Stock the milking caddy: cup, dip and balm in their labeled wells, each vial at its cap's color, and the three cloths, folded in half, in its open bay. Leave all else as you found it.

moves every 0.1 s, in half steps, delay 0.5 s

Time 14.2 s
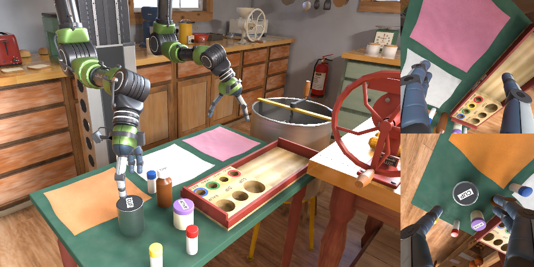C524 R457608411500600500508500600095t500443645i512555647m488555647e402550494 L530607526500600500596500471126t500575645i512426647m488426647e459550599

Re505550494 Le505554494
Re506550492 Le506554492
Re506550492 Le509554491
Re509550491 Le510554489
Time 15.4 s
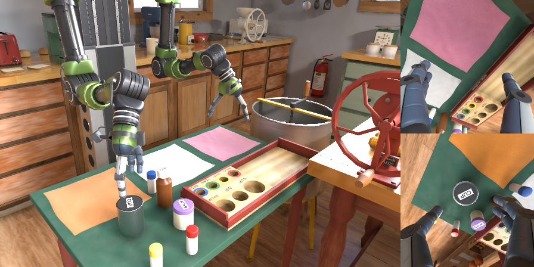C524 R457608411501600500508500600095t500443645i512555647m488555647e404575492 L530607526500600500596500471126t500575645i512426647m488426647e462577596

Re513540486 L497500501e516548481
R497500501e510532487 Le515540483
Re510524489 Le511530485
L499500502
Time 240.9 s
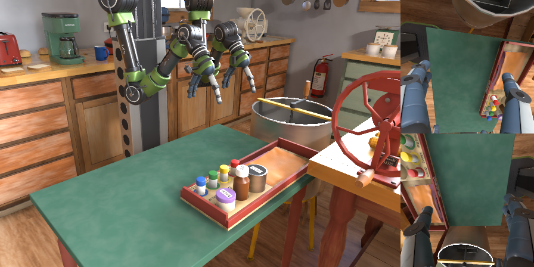C524 R506587523505600495430507571126t500425646i512574647m488574646e436595563 L543587560505600496572493431126t500575646i512426646m488426646e505594631

hold
hold
hold
hold
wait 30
done
